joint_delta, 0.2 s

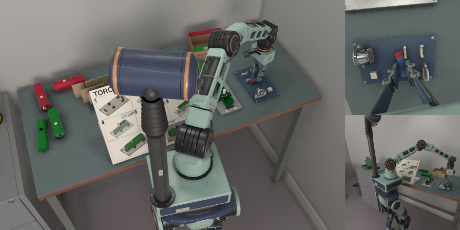R joints 31 58 -24 66 24 61 13, 491 -435 34, 1 1 -100, 94 35 1, 18. Torso joints 404. Base. Camera -670 190 1355, 61 -11 -79, -21 -98 -3

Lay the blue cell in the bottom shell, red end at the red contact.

R499489498498496512502482
